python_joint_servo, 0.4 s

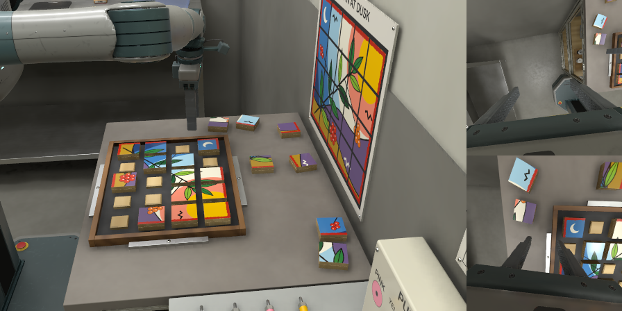R joints 97 19 -106 101 -86 75 -93, 571 -29 61, -1 0 -100, -11 -99 0, 64. L joints 102 56 -72 108 -74 113 -124, 528 343 311, 0 0 -100, 0 -100 0, 128. Torso joints 672. Base. Camera 569 -1169 673, 8 84 -54, 100 -10 0
right.servo_j([1.691, 0.325, -1.858, 1.760, -1.500, 1.308, -1.620])
right.gripper.move(0.064)
left.servo_j([1.773, 0.981, -1.262, 1.889, -1.298, 1.979, -2.158])
left.gripper.move(0.128)
torso.move(0.672)
base.move(0.000, 0.000, 0.000)

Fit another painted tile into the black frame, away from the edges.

right.servo_j([1.628, 0.156, -1.839, 1.412, -1.476, 1.320, -1.709])
left.servo_j([1.774, 0.980, -1.261, 1.891, -1.296, 1.980, -2.155])
